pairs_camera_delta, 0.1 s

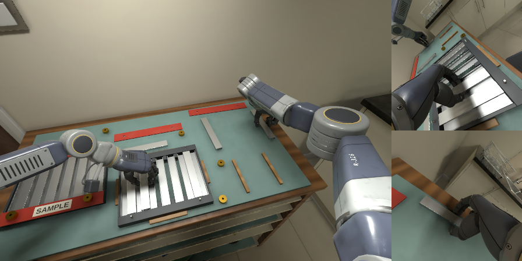R 288 -30 812, 0 70 72, 97 -18 17, 37, tips 15 21 124, 24 73 125, 6 73 125, -10 40 66, -21 40 59. L -166 163 612, 0 69 73, -97 18 -17, 21, tips 15 -27 125, 23 -64 126, 6 -64 126, -10 -42 56, -22 -42 51. Base. Camera 1456, 0 -69 -72

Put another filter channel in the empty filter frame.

R: position x=+1 y=+1 z=+1 rotation rx=+0.0 ry=+0.0 rz=+0.0 grip=+1 thumb thumb_x=+0 thumb_y=+0 thumb_z=+0 index index_x=+0 index_y=+0 index_z=+0 middle middle_x=+0 middle_y=+0 middle_z=+0 ring ring_x=+0 ring_y=+0 ring_z=+0 little little_x=+0 little_y=+0 little_z=+0 | L: position x=+0 y=+0 z=+0 grip=-15 thumb thumb_x=+1 thumb_y=-13 thumb_z=-3 index index_x=-1 index_y=+6 index_z=-1 middle middle_x=-1 middle_y=+6 middle_z=-2 ring ring_x=+0 ring_y=+1 ring_z=+1 little little_x=+1 little_y=+1 little_z=+1 | base forward=+0 left=+0 turn_left=+0.0
